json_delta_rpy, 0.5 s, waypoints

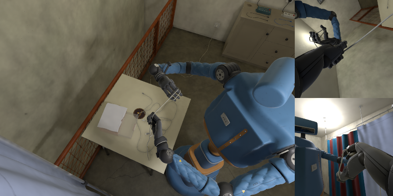R 299 -268 1518, -48 80 -37, 45 59 67, 56, tips 17 11 122, 27 83 125, 6 84 125, -16 87 121. L 535 -203 1481, 62 -79 0, 79 62 0, 0, tips 65 -95 79, 25 -54 80, 6 -55 84, -14 -52 81. Camera 690 181 2377, -21 -48 -85, -93 37 3

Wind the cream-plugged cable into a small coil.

{"right": {"position": {"x": 33.3, "y": 42.5, "z": 126.0}, "rotation": {"roll": 24.7, "pitch": 3.6, "yaw": -6.5}, "grip": 0.71, "thumb": {"thumb_x": 4.1, "thumb_y": -13.3, "thumb_z": -2.0}, "index": {"index_x": -0.1, "index_y": -0.2, "index_z": 0.1}, "middle": {"middle_x": 0.0, "middle_y": -0.4, "middle_z": -1.0}, "ring": {"ring_x": -1.0, "ring_y": 9.4, "ring_z": -1.1}}, "left": {"position": {"x": 1.3, "y": 0.8, "z": -0.7}, "rotation": {"roll": 0.0, "pitch": 0.2, "yaw": 0.0}, "thumb": {"thumb_x": 0.3, "thumb_y": 0.2, "thumb_z": 0.1}, "index": {"index_x": 0.0, "index_y": 0.0, "index_z": -0.1}, "middle": {"middle_x": 0.0, "middle_y": 0.0, "middle_z": -0.1}, "ring": {"ring_x": 0.5, "ring_y": 0.7, "ring_z": -0.5}}}
